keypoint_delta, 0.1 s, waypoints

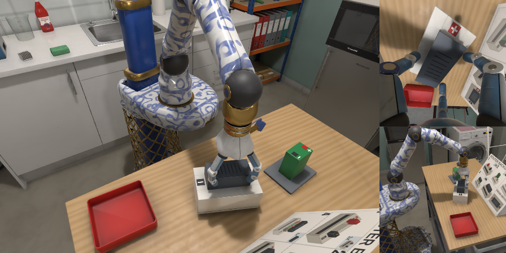R 106 489 379, 1 100 -2, 12 -2 -99, 93, tips 0 -57 147, 46 26 147, -46 26 147. Camera 623, 0 66 75, 100 0 0

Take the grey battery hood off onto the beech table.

R500513502504501475499499517t500506500i492496499m508496499
